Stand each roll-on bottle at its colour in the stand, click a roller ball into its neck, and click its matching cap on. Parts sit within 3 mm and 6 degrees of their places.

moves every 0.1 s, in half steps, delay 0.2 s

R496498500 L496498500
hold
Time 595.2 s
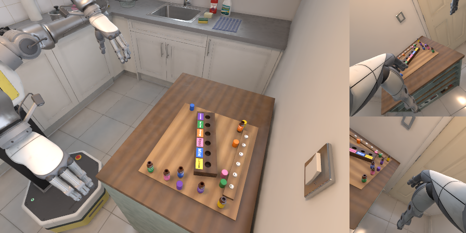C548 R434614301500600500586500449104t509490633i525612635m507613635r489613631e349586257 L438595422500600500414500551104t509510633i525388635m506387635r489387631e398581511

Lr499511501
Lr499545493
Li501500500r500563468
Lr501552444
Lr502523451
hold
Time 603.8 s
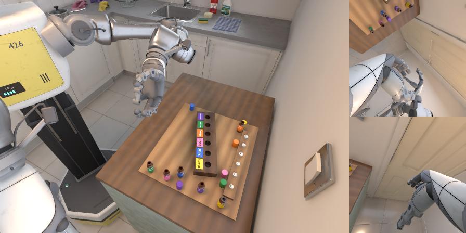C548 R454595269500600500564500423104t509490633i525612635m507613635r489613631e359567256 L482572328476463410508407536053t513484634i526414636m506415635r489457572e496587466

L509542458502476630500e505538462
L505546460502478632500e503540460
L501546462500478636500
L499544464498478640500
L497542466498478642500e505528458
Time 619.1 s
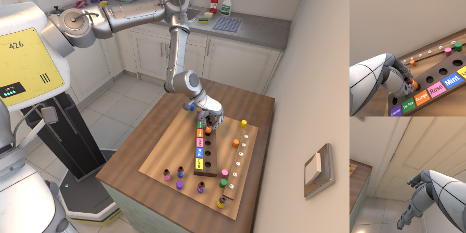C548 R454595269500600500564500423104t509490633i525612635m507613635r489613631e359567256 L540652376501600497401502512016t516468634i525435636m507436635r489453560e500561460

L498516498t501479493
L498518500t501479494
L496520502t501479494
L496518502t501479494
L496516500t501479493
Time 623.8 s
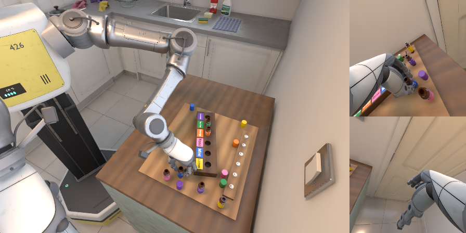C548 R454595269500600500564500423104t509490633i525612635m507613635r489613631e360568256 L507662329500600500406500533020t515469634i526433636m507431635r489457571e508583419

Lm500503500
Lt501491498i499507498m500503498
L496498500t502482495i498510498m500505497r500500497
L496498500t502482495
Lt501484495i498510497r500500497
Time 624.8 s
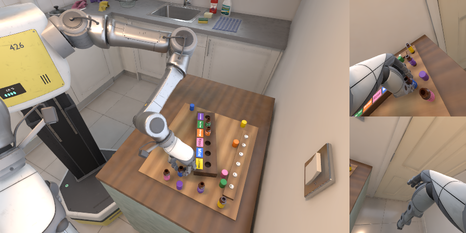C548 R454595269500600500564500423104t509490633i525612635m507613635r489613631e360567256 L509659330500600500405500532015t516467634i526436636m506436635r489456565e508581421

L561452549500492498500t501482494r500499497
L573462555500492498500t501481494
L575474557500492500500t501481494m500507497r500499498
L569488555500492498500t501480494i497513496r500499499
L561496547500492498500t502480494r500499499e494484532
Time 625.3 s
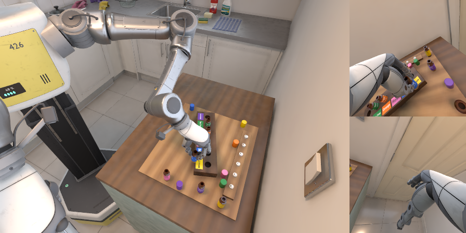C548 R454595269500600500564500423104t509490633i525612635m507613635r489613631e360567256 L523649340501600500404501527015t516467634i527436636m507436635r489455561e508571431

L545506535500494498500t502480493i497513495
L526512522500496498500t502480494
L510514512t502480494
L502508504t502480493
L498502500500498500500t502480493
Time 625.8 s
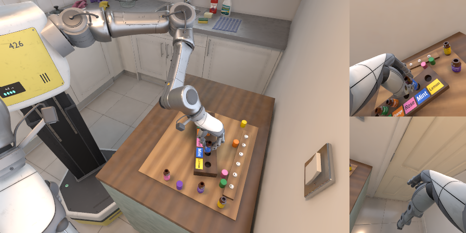C548 R454595269500600500564500423104t509490633i525612635m507613635r489613631e359567256 L536650350501600500402501522015t516467634i527436636m507436635r489454560e507568440

Lt502480493
Lt502480493
Lt502480494
Lt501480494
Lt501480494
L498500502498500498500t502480493
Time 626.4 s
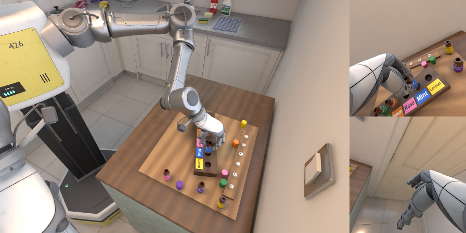C548 R454595269500600500564500423104t509490633i525612635m507613635r489613631e359567256 L536651350501600500402501521015t516467634i527436636m507436635r489454560e507569440

L498504504492500496500t502480493
L498508504t502480493
L498510502496500498500t502480494
L498512500498500500500t502480494
L498516500t502480494
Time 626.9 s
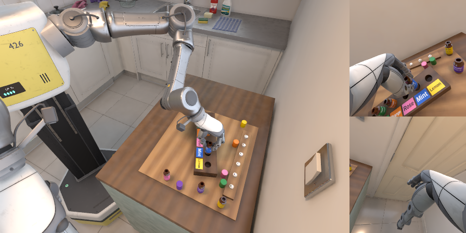C548 R454595269500600500564500423104t509490633i525612635m507613635r489613631e359567256 L536652350503600496402504521015t516467634i527436636m507436635r489454560e507570442

L496520500t502480493
L496520500t502480493
L498516500t502480493
L498512500t502480494
L496506500t502480494
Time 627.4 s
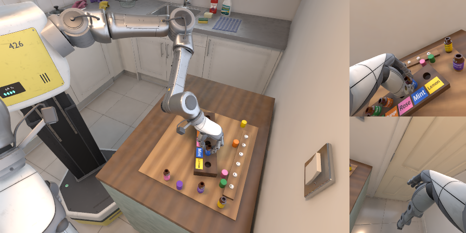C548 R454595269500600500564500423104t509490633i525612635m507613635r489613631e359567256 L536657350502600495402503521015t516467634i527436636m507436635r489454560e507573441

Lt502480494
Lt502480493
Lt502480493
Lt502480493i497514495
Lt501490498i498507498m500503499
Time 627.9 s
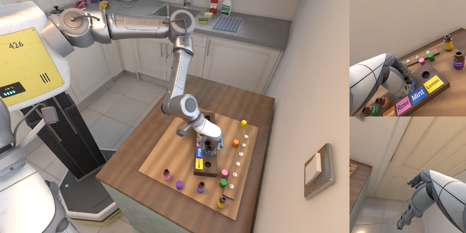C548 R454595269500600500564500423104t509490633i525612635m507613635r489613631e359567256 L536659350503600495402504521015t516467634i527436636m507436635r489454560e507574441

Lt500500501i499500500m500501500
Lt500501500i500499500m500499500
hold
Lt500500499i500499499m500499499
Lt500501500i500499500m500499500
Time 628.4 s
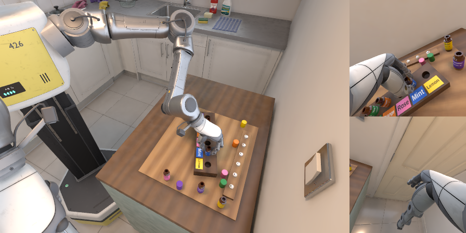C548 R454595269500600500564500423104t509490633i525612635m507613635r489613631e359567256 L536659350503600495402504521018t515469635i527435636m507435635r489454560e507574441

L498492502t499504500i500495500m500494500r500500501
L496484502t499508500i499489500m500490501r500502505
L496472498t499509500i499488499m500489500r500503507
L496458494t499505500i499492499m500493500r500503507e502476496
L492452476502502500500t500501500i500497500r500501506
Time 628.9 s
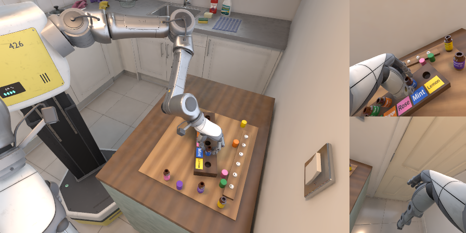C548 R454595269500600500564500423104t509490633i525612635m507613635r489613631e359567256 L536658350503600495402503521033t514475634i526426636m507426635r489455563e507573441

L481458444t500499500
L471470414504502502500
L466482396504502502500r500500501
L466492392504502502500e506518390
L466502398
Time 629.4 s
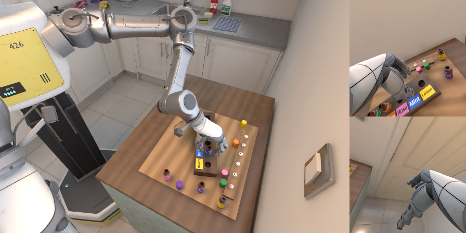C548 R454595269500600500564500423104t509490633i525612635m507613635r489613631e359567256 L533649340502600497402503522040t514477634i526421636m507422635r489457570e508571433

L473510418502502500500
L479516442502502500500
L488516468
L492512486
L496506498
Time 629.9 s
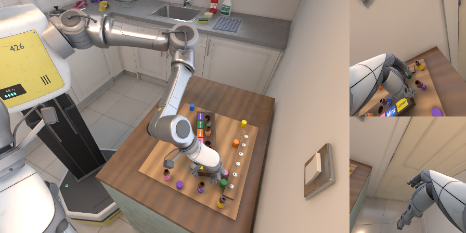C548 R454595269500600500564500423104t509490633i525612635m507613635r489613631e360568256 L526651315500600500403500524040t514477634i526421636m507422635r489457571e508577408

L498502500
hold
hold
hold
L498512502t501496500i500505500m500503500
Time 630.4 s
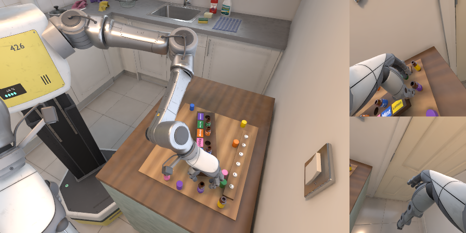C548 R454595269500600500564500423104t509490633i525612635m507613635r489613631e360568256 L526653314500600500403501524040t514477634i526421636m507422635r489457571e508578408

L498526502500500502500t501495500i500506500m500505500
L498536502t501495500i500506500
L498536500t501496500i500506500m500505500
L498526500t501496500i500506500m500505500
L498516502t501496500i499507499m500505500
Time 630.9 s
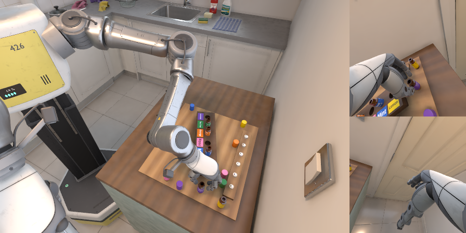C548 R454595269500600500564500423104t509490633i525612635m507613635r489613631e360568256 L526659314499600500403499524029t515472634i526427636m507426635r489457571e507581407

Lt501496500i499507499m500505500
L496500500t501496500i500506500m500505500
Lt500501500i500499500m500505500
Li500499500m500505500
Lt500497499i499504499m500500499
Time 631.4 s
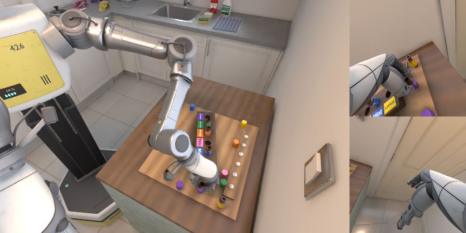C548 R454595269500600500564500423104t509490633i525612635m507613635r489613631e360568256 L526662314500600500403500524018t515469635i526434636m507434635r489457571e507584407

Lt501488498i499508499m500502499r500500499
Lt502485496i499508498m500503498r500500497
Lt501485496i499509497m499505498
L496492502t501485496i498510497r500500497
L498482504t501486496r500500497
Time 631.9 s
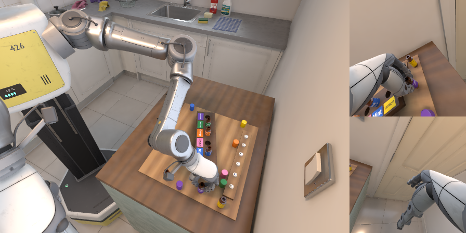C548 R454595269500600500564500423104t509490633i525612635m507613635r489613631e360568256 L526662314499600500403500524016t516467634i526434636m507436635r489457569e507584407

L500456518t501486496i497511496r500500497
L505434538t501486496r500499497e510454532
L511428564t501485496r500499497
L513434584t501483495i498512496m500505498r500499497
L515444596502498500500t501481494i498513496r500499497
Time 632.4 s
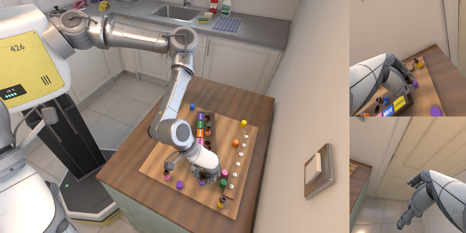C548 R454596269500600500564500423104t509490633i525612635m507613635r489613631e360568256 L527653320500600499403500524015t516467634i526434636m506437634r489456564e508579411

L515454600t501480493i498514495m500506497
L515462600t501480493r500499499
L518464602500500500500t501481494r500498499e483454590
L518470606t501481494e477452592
L518474606500498500500t501481494m500505498
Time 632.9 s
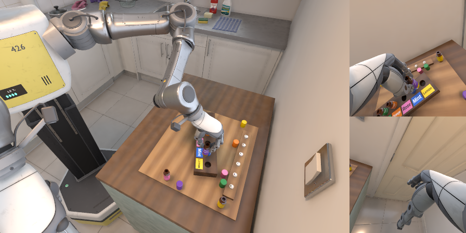C548 R454595269500600500564500423104t509490633i525612635m507613635r489613631e360568256 L532640345500600500403500523014t516466634i527434636m506437634r489455561e508567435

L518482606t501481494
L518486606t501481494
L518494608t501481494
L518500608502498498500t501481494
L516510606t501481494i496514495
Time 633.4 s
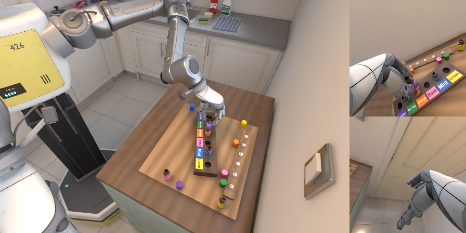C548 R454595269500600500564500423104t509490633i525612635m507613635r489613631e359568256 L537635372500600499403501522014t516466634i527434636m506437634r489453560e499555460

L515522600t501481494
L513538586t501483495m500504499
L509548566t501481494m500505498
L505550542500498500500t501481494i498515495
L502544522t501481494
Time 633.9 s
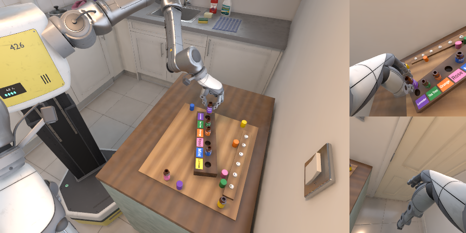C548 R454595269500600500564500423104t509490633i525612635m507613635r489613631e359568256 L542642398501600500402501521015t516467634i526434636m506437634r489453560e489546475

L498528508t501481494
L496512502t500481494
L496502500t500481494
Lt500481494
Lt500481494
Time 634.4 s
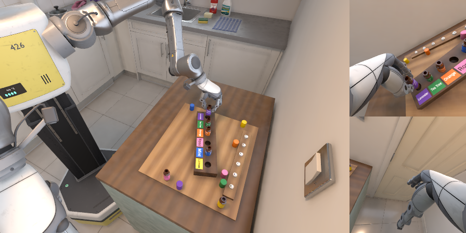C548 R454595269500600500564500423104t509490633i525612635m507613635r489613631e359568256 L543651402501600500402501521014t516467634i527435636m506437634r489453560e489549475

Lt500481494
Lt500481494i496515494
Lt500481494m500504498
Lt500481494
L498496500t500484495i498514495m500503499
Lt500484495
Lt500484495
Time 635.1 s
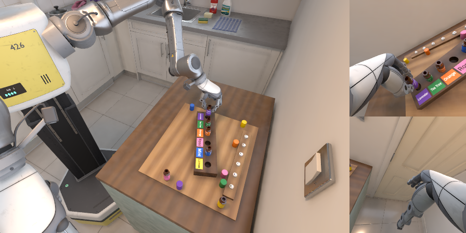C548 R454595269500600500564500423104t509490633i525612635m507613635r489613631e359568256 L543651402501600500402501521015t516467634i526434636m506437634r489453560e489549475

Lt499487497i497512496m501502500
Lt499487496
L496500500498500500500t499486496m500502499
L496506502496500500500t499486496
L498510504496500502500t499486496
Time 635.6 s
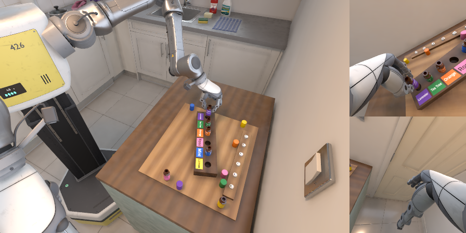C548 R454595269500600500564500423104t509490633i525612635m507613635r489613631e359568256 L543650402501600500402501521015t516467634i527435636m507437635r489453560e490549475

L498512504t499486496
L498514500t499486496
L496516500t499486496
L496518500t499486496
L498520500t499486496
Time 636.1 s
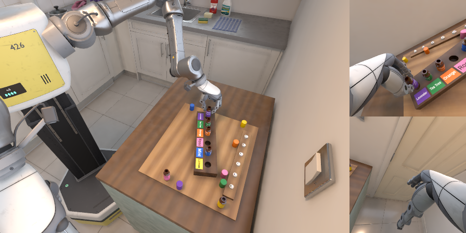C548 R454595269500600500564500423104t509490633i525612635m507613635r489613631e359568256 L543654402500600498402500521015t516467634i527435636m507437635r489453560e490550475

L498516500t499486496
L498512500t499486496
L496506500t499486496
Lt499486496
Lt499486496
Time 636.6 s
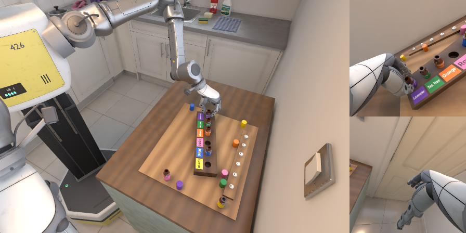C548 R454595269500600500564500423104t509490633i525612635m507613635r489613631e359568256 L543659402500600498402500521015t516467634i527435636m507437635r489453560e492553474

Lt499486496
Lt499486496
Lt500493498i498506498m500501500
Lt500501500i500501500m500501500
L498496500i500499500m500499500
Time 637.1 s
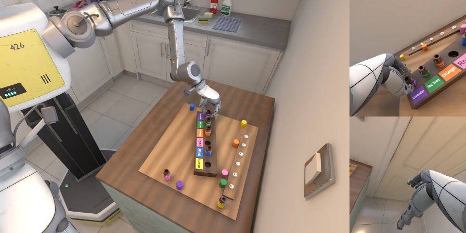C548 R454595269500600500564500423104t509490633i525612635m507613635r489613631e359568256 L543659402500600498402500521015t516467634i527435636m507437635r489453560e492553474

hold
Lt500500499i500499500m500498500
Lt500501500i500499500m500498500
L496492502t499505500i500495500m500494500
L496486502t499507500i499491499m500490500r500502505
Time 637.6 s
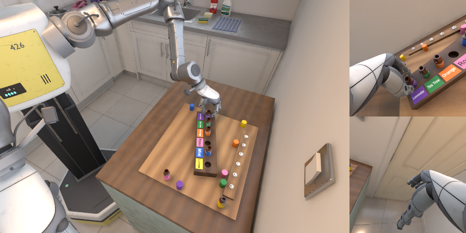C548 R454595269500600500564500423104t509490633i525612635m507613635r489613631e359568256 L543659402500600498402500521019t515469634i527433636m507435635r489453560e492553474

L496474500t499509500i499489499m500488500
L494458496t499505500i499493499r500501506
L486450482500502498500t500501500i500497500r500501506
L469454456500504500500r500501505
L453464433500504500500r500501504
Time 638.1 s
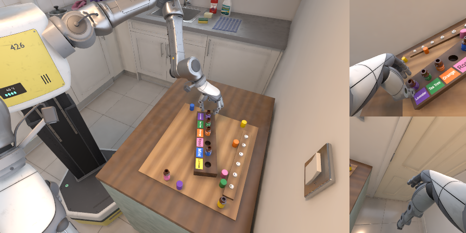C548 R454595269500600500564500423104t509490633i525612635m507613635r489613631e359568256 L543653401500600498402501521040t514478634i526421635m507422635r489455566e490550475

L445474417502504500500e527520466
L441484411502504500500e535528453
L439488409500506500500
L439494411
L439496411500504500500
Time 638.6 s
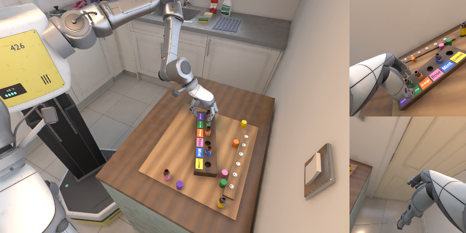C548 R454595269500600500564500423104t509490633i525612635m507613635r489613631e360568256 L530646382501600498403501524040t514477634i526421635m507421635r489456571e494552469

L439498411502504500500
L439500411502504500500e537544411
L439504411500504500500e533544410
L439504411500504500500e529540404
L441506411500504500500
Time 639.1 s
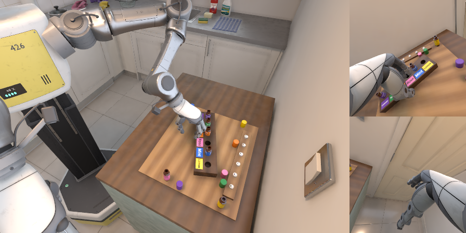C548 R454595269500600500564500423104t509490633i525612635m507613635r489613631e360568256 L515646359500600499404501528040t514477634i526421635m507421635r489456571e504563452

L441510411500506500500
L443512415
L447514423500504500500
L455516437500504500500e499528420
L465518455500504500500
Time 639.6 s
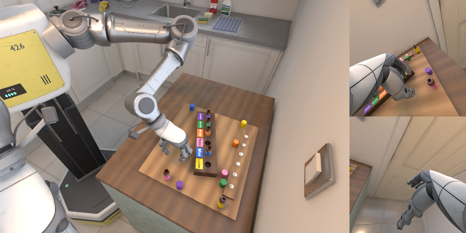C548 R454595269500600500564500423104t509490633i525612635m507613635r489613631e360568256 L500648335500600499405501532040t514477634i526421635m507421635r489456571e509575426

L478514472
L490510488
L496504498
hold
hold
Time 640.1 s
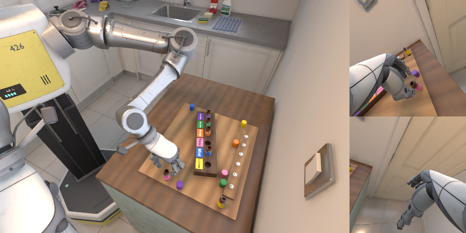C548 R454595269500600500564500423104t509490633i525612635m507613635r489613631e360568256 L494653326500600500406500534040t514477634i526421635m507421635r489456571e508580413

hold
L500512502t500498500i500502500m500501500
L502528502502500500500t501495500i500505500m500504500
L500536502i500505500
L498536502t501496500i500505500m500504500
L498528502t501496500i500505500m500504500
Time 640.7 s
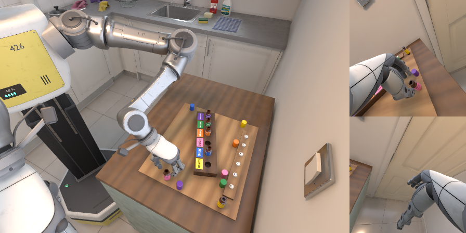C548 R454595269500600500564500423104t509490633i525612635m507613635r489613631e360568256 L494656326500600500406500534036t514475634i526423635m507423635r489456571e508582413

L498516500i500505500m500504500
Lt501496500i500505500m500504500
Lt501496500i500505500m500504500
Li500505500m500504500
L498498502t500501500i500501500m500504500
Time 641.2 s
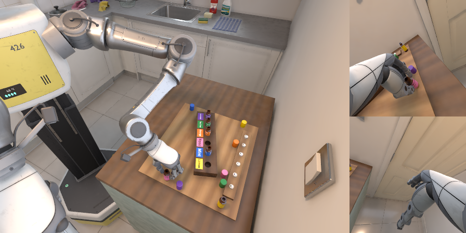C548 R454595269500600500564500423104t509490633i525612635m507613635r489613631e360568256 L494662327500600500406500534022t515469634i526432636m507430635r489456571e507586413

Lm500504500
Lm500504500
Lm500504500
Lm500504500
L498492500t500495499i499503499m500501499
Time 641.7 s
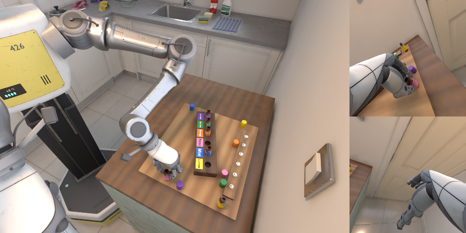C548 R454595269500600500564500423104t509490633i525612635m507613635r489613631e360568256 L495662327500600500406500534019t515470634i526433636m507436635r489456571e507586413

L500484502t501489497i499506498m500502498r500500497
L518472518500498498500t501489498e506472518
L539462535500496498500t501489497i499507498m500503499r500500497
L559460553500494500500t501488497i498508498m500503499r500500497
L573462565500494500500t501488497m500504499r500500497
